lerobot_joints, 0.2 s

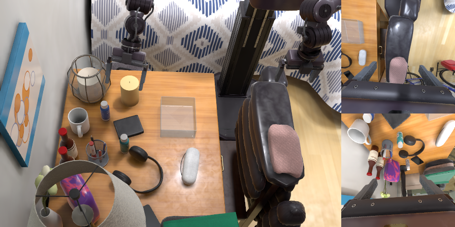R joints 29 109 -47 100 -31 2 106, 498 -605 345, 65 -16 -75, 20 98 -3, 110. L joints 125 1 -113 75 -78 39 161, 512 -21 426, 0 0 -100, 0 100 0, 110. Torso joints 819. Camera 1339 -518 1478, -54 6 -84, 1 100 6
{"right_j1.pos": 29.4, "right_j2.pos": 109.5, "right_j3.pos": -46.7, "right_j4.pos": 99.7, "right_j5.pos": -31.0, "right_j6.pos": 1.5, "right_j7.pos": 106.5, "right_grip.pos": 100, "left_j1.pos": 125.2, "left_j2.pos": 1.3, "left_j3.pos": -113.5, "left_j4.pos": 75.2, "left_j5.pos": -78.1, "left_j6.pos": 39.4, "left_j7.pos": 160.7, "left_grip.pos": 100, "t1.pos": 819.4}

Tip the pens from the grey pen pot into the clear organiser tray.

{"right_j1.pos": 28.6, "right_j2.pos": 102.3, "right_j3.pos": -49.4, "right_j4.pos": 90.7, "right_j5.pos": -20.3, "right_j6.pos": -0.8, "right_j7.pos": 102.4, "right_grip.pos": 100, "left_j1.pos": 125.2, "left_j2.pos": 1.3, "left_j3.pos": -113.5, "left_j4.pos": 75.2, "left_j5.pos": -78.2, "left_j6.pos": 39.5, "left_j7.pos": 160.6, "left_grip.pos": 100, "t1.pos": 819.4}
